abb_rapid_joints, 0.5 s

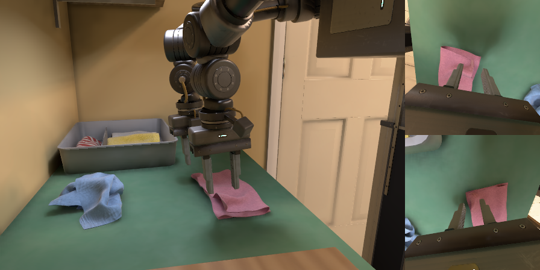R joints 81 3 -109 73 -71 2 60, 514 -56 59, -10 0 -99, -98 -19 10, 33. L joints 85 16 -115 91 -65 0 80, 488 140 66, -9 0 -100, 99 8 -9, 42. Torso joints 785. Base. Camera 617 674 301, -16 -96 -24, -99 16 0
T_ROB_R: MoveAbsJ [80.7,3.2,-108.8,72.6,-70.7,2.5,59.7], vmax, fine, tool0;
T_ROB_R: g_MoveTo 33.2;
T_ROB_L: MoveAbsJ [85.2,15.8,-115.0,91.3,-65.0,-0.3,79.8], vmax, fine, tool0;
T_ROB_L: g_MoveTo 42.3;
Set_torso [784.7];
Set_base [0.0,0.0,0.0];

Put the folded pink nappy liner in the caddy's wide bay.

T_ROB_R: MoveAbsJ [81.0,2.6,-109.9,72.1,-70.1,3.4,64.3], vmax, fine, tool0;
T_ROB_L: MoveAbsJ [84.8,15.6,-114.7,91.0,-65.2,-0.4,81.4], vmax, fine, tool0;
Set_torso [783.7];
